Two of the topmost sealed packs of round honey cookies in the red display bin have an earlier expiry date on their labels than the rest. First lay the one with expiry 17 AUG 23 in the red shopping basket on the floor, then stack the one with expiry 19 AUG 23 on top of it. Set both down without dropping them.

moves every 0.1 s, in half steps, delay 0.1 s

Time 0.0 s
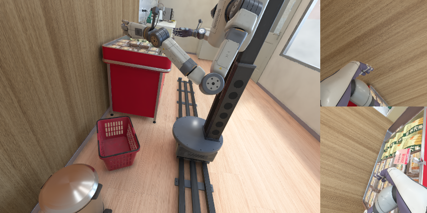C534 R545531621407492465464522591096t515488623i521606624m504606625r487607622l472604602e668540572 L468520475481487597598490518096t515512623i521394624m504394625r487393622l472396602e566563401

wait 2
R494502496500498500500
R487504490498496501500
R478508483498494501500
R469510478496490501500e480520508
R461512468496486501500e471528509
R451512459495484504500e467532513
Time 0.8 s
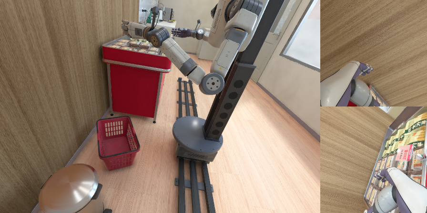C534 R541532618408491462461523589096t515488623i521606624m504606625r487607622l472604602e666542574 L468520475481487597598490518096t515512623i521394624m504394625r487393622l472396602e566563401

R444512452497480503500e463530519
R436512442496478501500e455532522
R429512431496474501500e448534525
R426510422497470503500e442536528
R424506412499468503500e435536531
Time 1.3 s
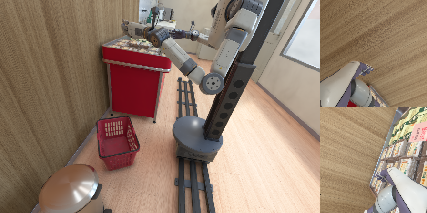C534 R528535605416487447446525580096t515488623i521606624m504606625r487607622l472604602e656550578 L468520475481487597598490518096t515512623i521394624m504394625r487393622l472396602e566563401

R422500404503466501500e429534533
R422498393504462500500e422530536
R425494388507460501500e416526538
R428494380512458502500e410520539
R435492375515458500500e406514540
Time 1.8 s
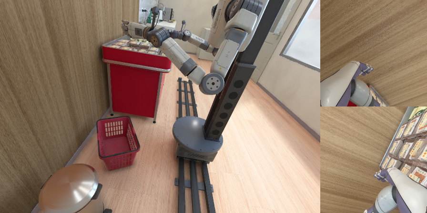C534 R510535580436487425424522561096t515488623i521606624m504606625r487607622l472604602e638558586 L468520475481487597598490518096t515512623i521394624m504394625r487393622l472396602e566563401

R442492372520456501500
R451494373523456499500
R461498376530456499500
R470506383534458499500e399482543
R477512391538460498500e399474545
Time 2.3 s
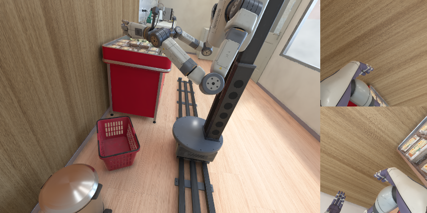C534 R497534549467501406407514533096t515488623i521606624m504606625r487607622l472604602e614559595 L468520475481487597598490518096t515512623i521394624m504394625r487393622l472396602e566563401

R485520403542462498500e400464547
R489528420546466497500e405456543
R492536438551468497500e409446543
R494542457555472497500e415438541
R495548476555476497500e423434540
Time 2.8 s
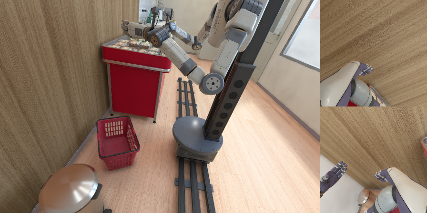C534 R495541527497535407401509506096t515488623i521606624m504606625r487607622l472604602e590551606 L468520475481487597598490518096t515512623i521394624m504394625r487393622l472396602e566563401

R499548487556478495500e428430535
R506548493552482490500e433432527
R515542490549486487500e437436519
R525542488545490484500e438438512
R531538492545492484500e440440507
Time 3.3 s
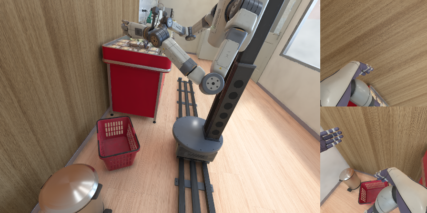C534 R496554524515571432401515494096t515488623i521606624m504606625r487607622l472604602e573535613 L468520475481487597598490518096t515512623i521394624m504394625r487393622l472396602e566563401

R530538505545496484500e446440505
R525534520547500488500e449438503
R522530532548504489500e454436503
R515526543547508494500e460436501
R511520554546510497500e466436501
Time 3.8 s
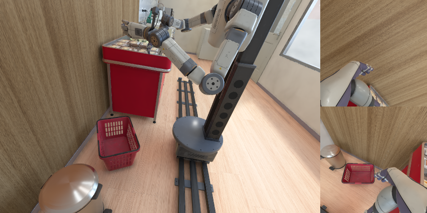C534 R503563527526589463404528501096t515488623i521606624m504606625r487607622l472604602e561520614 L468520475481487597598490518096t515512623i521394624m504394625r487393622l472396602e566564401

R509514561545512499500e470434501
R507508566544512502500e478438505
R502502568540514503500e481442501
R500496569538514504500e486446503
R500492569535514505500e489448500
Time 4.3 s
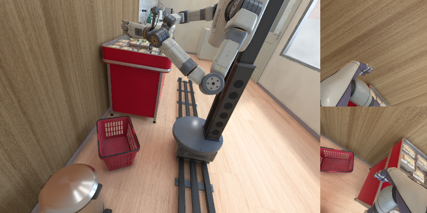C534 R505567543524597495405524521096t515488623i521606624m504606625r487607622l472604602e554505615 L468520475481487597598490518096t515512623i521394624m504394625r487393622l472396602e566563401

R501488566533514506500e492450501
R499486563529514508500e494450500
R499486556527514508500e493460499
R499484550523512508500e497466499 Le500500500
R501484545520510507500e498474501
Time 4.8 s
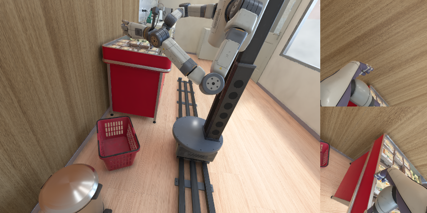C534 R505564560519597518408511537096t515488623i521606624m504606625r487607622l472604602e553493616 L468520475481487597598490518096t515512623i521394624m504394625r487393622l472396602e566564401

R500484539517508506500e500472500
R502488532515506505500e500480500
R500490522510506504500e500486500
R500494515e500490500 Le500500500
R499498507503502501500
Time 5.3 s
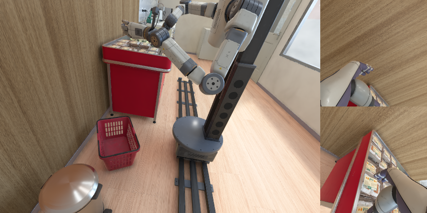C534 R505561569515594529410501544096t515488623i521606624m504606625r487607622l472604602e553488616 L468520475481487597598490518096t515512623i521394624m504394625r487393622l472396602e566564401

hold
hold
R500500500
hold
hold
B500493505
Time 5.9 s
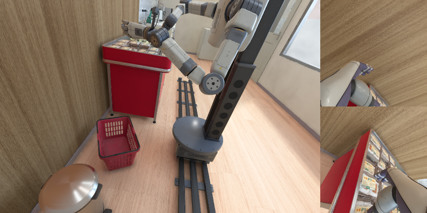C534 R504561570515594530411500545096t515488623i521606624m504606625r487607622l472604602e553487616 L468520475481487597598490518096t515512623i521394624m504394625r487393622l472396602e566563400

B500482514
B500469524
B499458532
B497447540
B496440545
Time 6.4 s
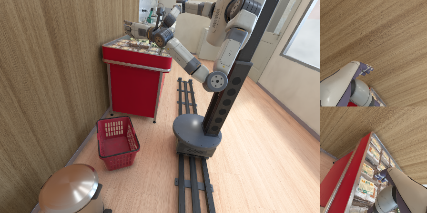C534 R500560575513594532408500538096t515488623i521606624m504606625r487607622l472604602e546487623 L471520478473487595596490526096t515512623i521394624m504394625r487393622l472396602e573563409

B494436549
B491436549
B489437549
B488441546
B488449540
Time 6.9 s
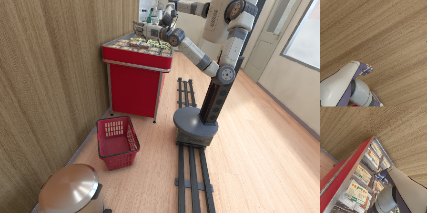C534 R493560587507594533402500521096t515488623i521606624m504606625r487607622l472604602e530487642 L482520486457487589590490542096t515512623i521394624m504394625r487393622l472396602e594563436

B488459533
B490471524
B494482515
hold
hold
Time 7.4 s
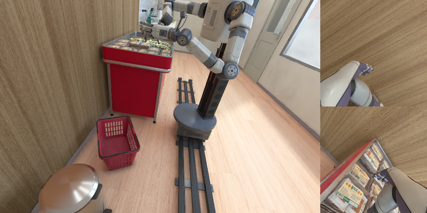C534 R492560593504594534401500512096t515488623i521606624m504606625r487607622l472604602e521487652 L490519491448487585586490551096t515512623i521394624m504394625r487393622l472396602e607563454

hold
hold
hold
hold
hold
